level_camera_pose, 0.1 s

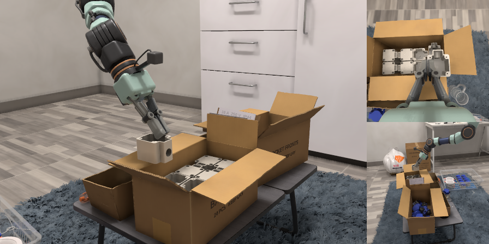R -55 220 731, 49 79 -37, -61 0 -79, 1. Base. Camera 696, -1 27 96, 100 3 0
R486555433549579463439500421001 B500500500

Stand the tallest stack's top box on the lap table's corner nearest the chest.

R486555437549579463440500420000
